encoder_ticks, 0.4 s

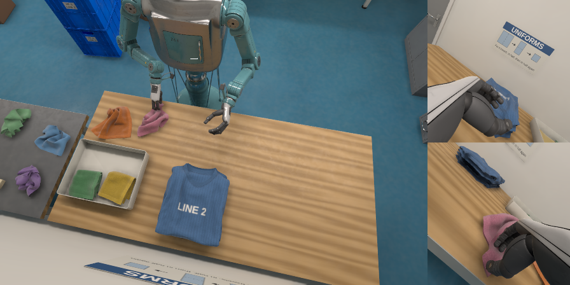R joints 4 31 -49 127 -20 -76 58, 353 -130 800, 13 0 -99, 99 0 13, 31, tips 15 24 124, 21 70 125, 4 70 125. L joints 1 23 -3 122 22 -34 84, 522 212 995, 60 -76 -25, -79 -62 0, 36, tips 15 -22 125, 21 -72 126, 4 -73 125. Torso joints 326. Base. Camera 980 336 1982, -36 -8 -93, -20 98 -1
2091,2395,1489,3493,1823,1181,2711,31,15,24,124,21,70,125,4,70,125,2056,2308,2018,3436,2299,1660,2998,36,15,-22,125,21,-72,126,4,-73,125,326,0,0,2048

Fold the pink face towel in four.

2089,2395,1487,3487,1819,1188,2715,0,18,53,116,21,51,120,5,60,122,2056,2308,2018,3436,2299,1660,2998,36,15,-21,125,21,-72,126,4,-72,126,326,0,0,2048
